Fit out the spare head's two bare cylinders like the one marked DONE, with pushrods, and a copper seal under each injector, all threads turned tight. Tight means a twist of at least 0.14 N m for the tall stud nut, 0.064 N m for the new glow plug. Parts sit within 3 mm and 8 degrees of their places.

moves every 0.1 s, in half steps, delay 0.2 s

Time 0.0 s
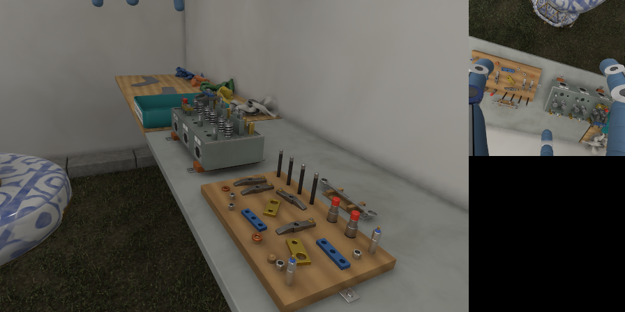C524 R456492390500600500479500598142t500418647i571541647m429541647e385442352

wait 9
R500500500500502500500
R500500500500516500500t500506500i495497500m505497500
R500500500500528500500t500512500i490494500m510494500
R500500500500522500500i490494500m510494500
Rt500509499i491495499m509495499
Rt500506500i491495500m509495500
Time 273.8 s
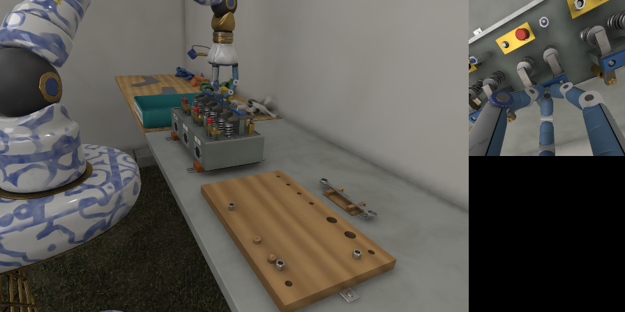C524 R490550477500600500558500581008t500488646i511506646m490506646e427467428

R500500500500612500500
R502500499500612500500e482520521
R502500499500610500500
R502500499500612500500
R502500499500612500500e484522522
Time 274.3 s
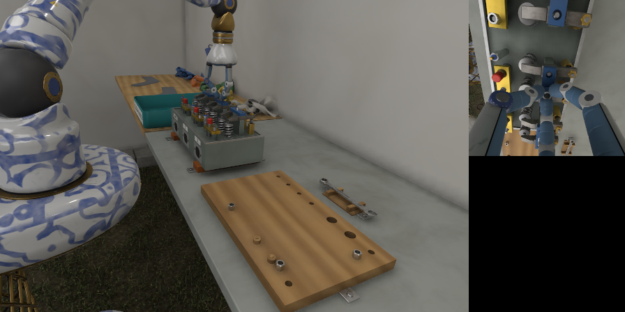C524 R489550477500600500600500494008t500488646i512505646m490505646e423472433

R502500499500612500500
R502500499500612500500
R502500499500612500500e487526518
R502500499500610500500
R502498499500604500500
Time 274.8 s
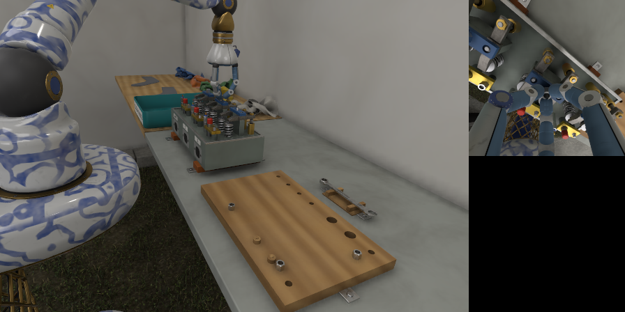C524 R489550477500600500547500412008t500487646i511505646m490505646e419477438

R502498499500566500500
R502500499500526500500
hold
hold
R502498499500496500500t500507496i492496495m508495495
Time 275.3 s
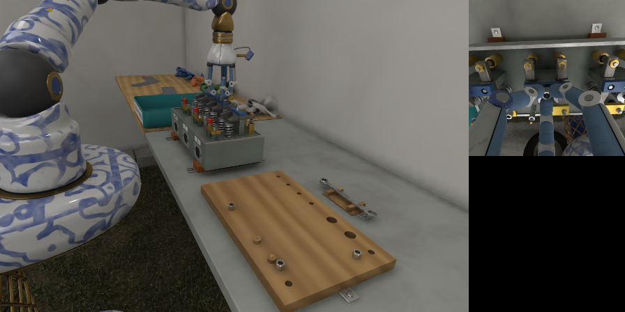C524 R489550477500600500488500401008t500488646i511505646m490505647e416481441

R501498502498490501500t500502499i497499499m503498499
R501496502498470501500t500499500i501500500m499500500e504498500
R500492500500444500500t500498500i501500500m499501500
R500492500503416501500t500498500i502500500m499501499
R501496497503398501500t500497500i502501499m499501499e511480483
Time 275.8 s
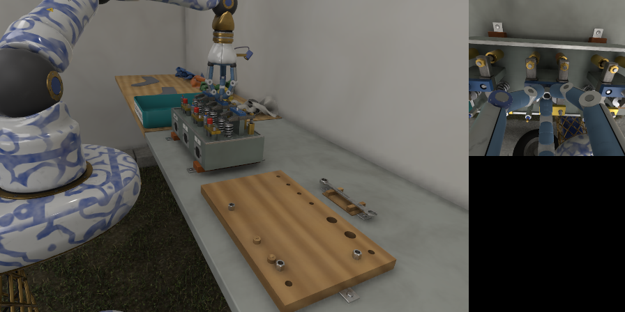C524 R489550477500600499503499400011t500487646i512507647m488506647e417481441

R502500499500388500500t500497500i503501499m497502499
R500500500499386498500
R500498500500386500500i502501500m497502500
R499498498502386499500t500499501i501501501e513478482
R500500500502386499500i501501501
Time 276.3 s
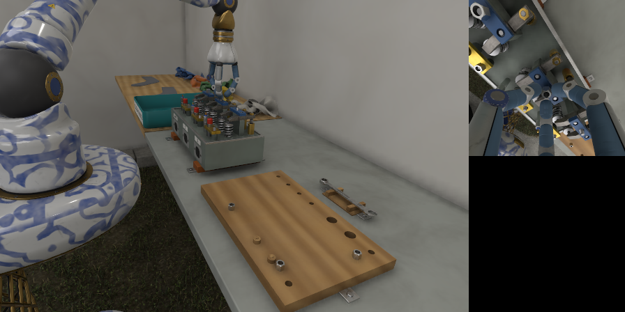C524 R489549477500600500583500445018t500483646i515507646m485507646e420476437

R498500501500386500500t500499500m500501500
R500500500500388500500i500501500
R500500500500388500500e516484483
R499500498500386500500
R500498500500386500500
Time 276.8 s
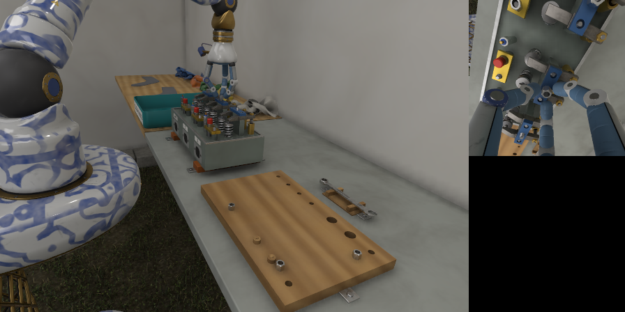C524 R489549477500600500590500543020t500482646i516509647m484509646e424470431

R500498500501386502500e519486484
R500500500500386500500
R500500500500386500500
R499498498500388500500
R499500498500388500500e516492483
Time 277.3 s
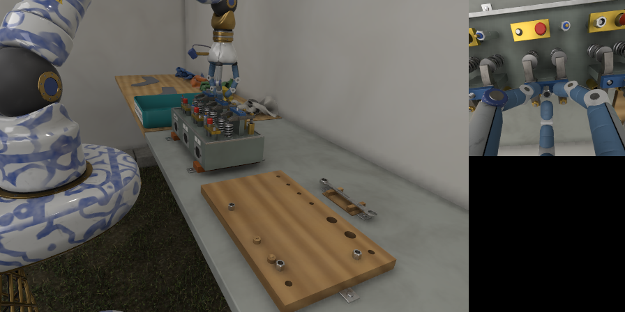C524 R489549477500600500508500600020t500482646i516509646m484509646e429466427

R500500500502386499500
R500500500500386500500
R502498499500386500500e516494487
R500498500500386500500
R498500501500388500500
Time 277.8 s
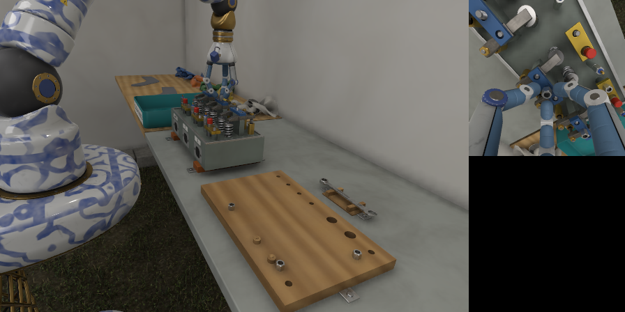C524 R490549477500600500418500558020t500482646i516509646m484509646e434464422

R500500500500386500500
R500500500500394500500
R499498498502432499500
Re499498498
R500500500501496502500
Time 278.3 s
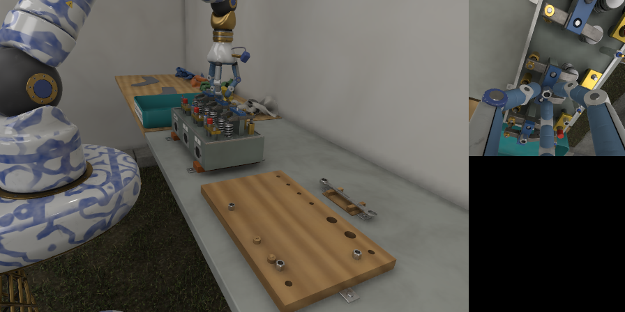C524 R490549477500600500407500464020t500482646i516509646m484509646e439462418

hold
hold
R499498498500502500500t500502500i498499500m502499500
Rt500504500i496498500m504498500
R500500500500504500500t500504500
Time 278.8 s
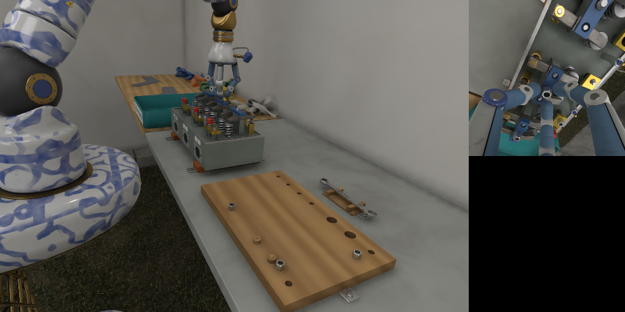C524 R490549477500600501408500460020t500482646i516509646m484509646e439462417

R500500500500510500500t500504500i496498500m504498500
R500500500500528500500t500504500i496497500m504498500
R500500500500552500500t500504500i496497500m504498500
R500500500500580500500t500501500i499500500m500499500e482504514
R499500498498602501500t500504498i494497497m505496497
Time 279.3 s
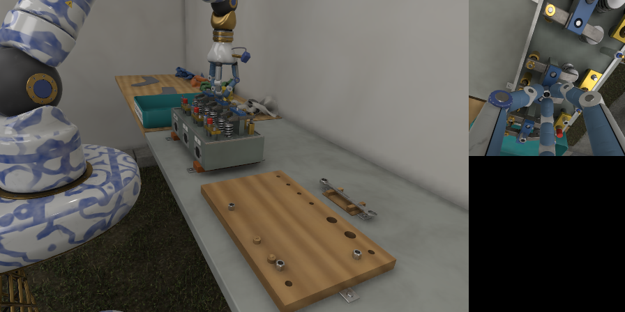C524 R490549477500600501403500474010t500487647i511506647m489507647e439462417

R500500500498612501500t500508495i489494493m510493493
R502500499498612501500t500511494i486493491m513492491
R500500500500612500500t500507496i491495494m509494494e478508518
R502504499500614500500t500501500i496498498m505497498
R502504499498616501500t500501500i495497497m506497497
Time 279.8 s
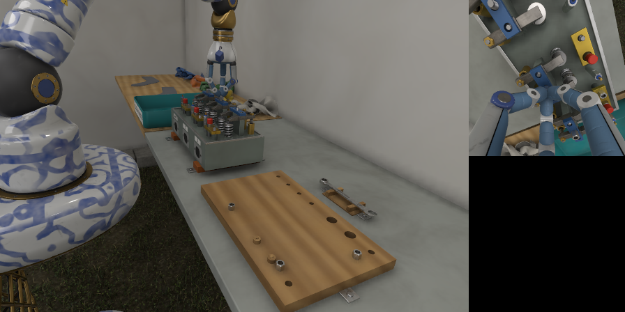C524 R489549477499600500422499562000t500493643i507504644m492504644e435463421

R502504499498614501500t500502499i494496496m507497496
R502504499498614501500i493495495m508496495e480512522
R501504497500614500500t500503498i492495495m509495495
R501504497498614501500t500504498i490494494m510495494
R501504497498614501500
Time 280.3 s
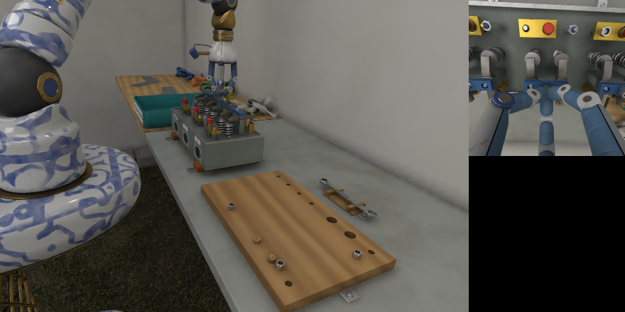C524 R489549477499600501515500599000t500493643i507504644m492504644e430466426

R499504498498614501500e480518522
R499504498498614501500
R499504498498614501500
R499504498498614501500e480520522
R499504498498612501500
